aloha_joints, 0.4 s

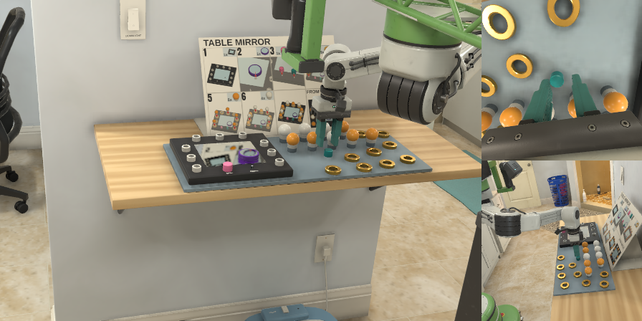R joints 58 95 -106 122 85 -73 64, 786 -56 56, 0 0 -100, 0 100 0, 33. Torso joints 416. Base. Camera -710 668 730, 87 -28 -41, -28 -96 5
[1.012, 1.654, -1.858, 2.132, 1.489, -1.280, 1.116, 0.35, 0.416, 0.000, 0.000, 0.000]

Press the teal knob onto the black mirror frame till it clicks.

[1.021, 1.642, -1.874, 2.115, 1.471, -1.275, 1.095, 0.35, 0.416, 0.000, 0.000, 0.000]
